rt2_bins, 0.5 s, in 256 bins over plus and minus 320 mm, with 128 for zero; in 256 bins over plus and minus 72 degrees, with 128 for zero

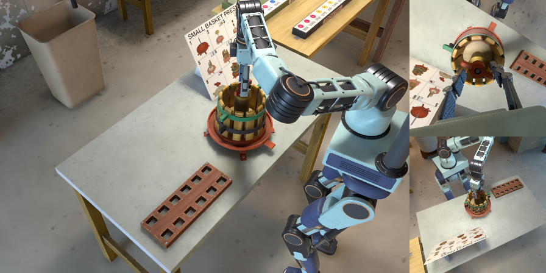R 444 31 256, -1 -1 -100, -51 86 0, 66. Base. Camera 38 987 1176, 33 -56 -76, -87 -50 -1

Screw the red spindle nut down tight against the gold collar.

0 113 131 159 129 128 132 133 128 128 128
